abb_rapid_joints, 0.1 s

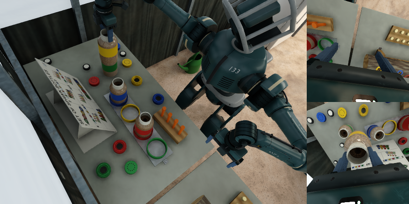R joints 132 52 -111 71 109 -111 19, 476 -400 364, -1 -1 -100, 3 100 -1, 55. L joints 107 66 -86 119 106 -104 55, 369 278 242, 0 0 -100, 0 100 0, 110. Torso joints 354. Base. Camera 798 262 996, -39 -36 -85, -80 59 12
T_ROB_R: MoveAbsJ [132.3,52.3,-111.3,71.0,109.1,-111.1,18.8], vmax, fine, tool0;
T_ROB_R: g_MoveTo 55.2;
T_ROB_L: MoveAbsJ [107.4,66.1,-86.1,118.9,106.1,-103.8,55.1], vmax, fine, tool0;
T_ROB_L: g_MoveTo 110.0;
Set_torso [354.4];
Set_base [0.0,0.0,0.0];

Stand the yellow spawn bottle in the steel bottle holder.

T_ROB_R: MoveAbsJ [131.1,47.9,-109.6,73.9,112.2,-109.5,22.8], vmax, fine, tool0;
T_ROB_R: g_MoveTo 40.3;
T_ROB_L: MoveAbsJ [107.5,66.2,-86.1,119.0,106.2,-103.8,55.1], vmax, fine, tool0;
